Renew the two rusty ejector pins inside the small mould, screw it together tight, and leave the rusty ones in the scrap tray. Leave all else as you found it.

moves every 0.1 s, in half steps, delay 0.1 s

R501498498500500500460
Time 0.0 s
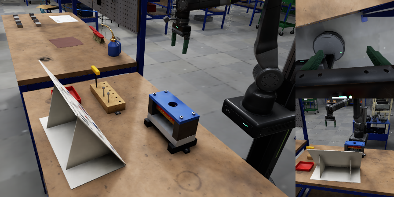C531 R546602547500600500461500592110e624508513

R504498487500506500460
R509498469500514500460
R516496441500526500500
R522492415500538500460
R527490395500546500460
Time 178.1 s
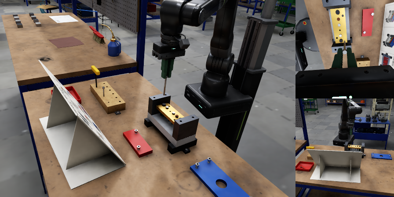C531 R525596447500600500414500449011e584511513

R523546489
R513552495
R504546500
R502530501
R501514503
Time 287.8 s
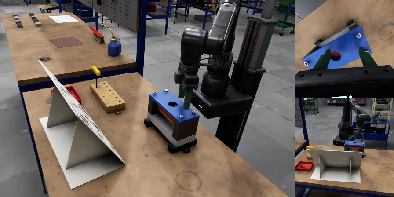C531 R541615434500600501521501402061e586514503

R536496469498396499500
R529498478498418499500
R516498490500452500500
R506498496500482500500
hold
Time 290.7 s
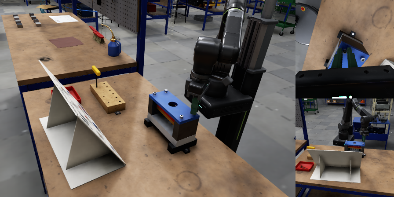C531 R549618426500600500454500411012e588516498

hold
R501504503
R501500503500500500518
R501498503
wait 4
R500496504500548500500
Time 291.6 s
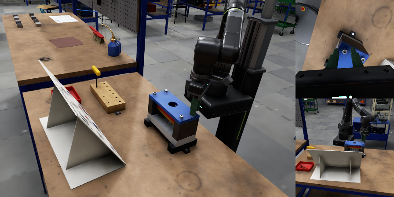C531 R550618426500600500454500411030e588516498

R501492503500596500500
R501490503500616500500
R499490502500616500500
R499490502500618500500
R501492503500616500500
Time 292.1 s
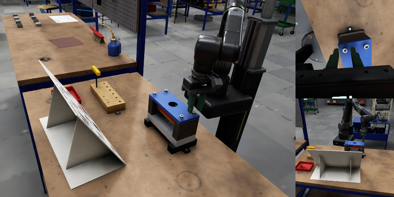C531 R549617426500600500402500478030e589515499

R501494503500600500500
R501496503500578500500
R501506503500544500500
R501516503500516500478
R501516503
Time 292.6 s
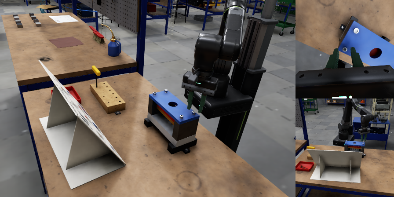C531 R550616426500600500410500544030e589515499

hold
hold
hold
hold
R501496503498500499496
R501494503498500499504
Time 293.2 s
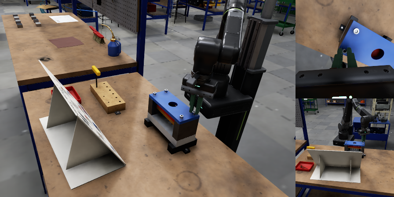C531 R549618426500600500411500545011e588516498

hold
R501496503
R501500503500500500500
R501504503
R501508503
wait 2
R501504503
R501500503500500500519
R501498503
hold
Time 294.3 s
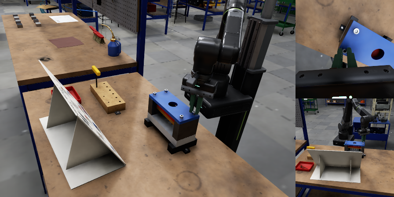C531 R549618426500600500411500545011e588516498

hold
hold
hold
hold
hold
R499496502500548500500
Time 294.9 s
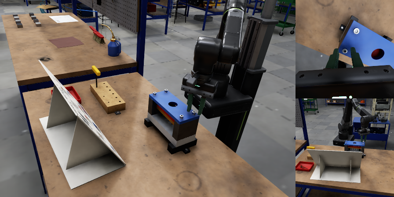C531 R550618426500600500411500545030e589516498

R499492502500596500500
R501490503500616500500
R501490503500618500500
R501490503500618500500
R501492503500616500500
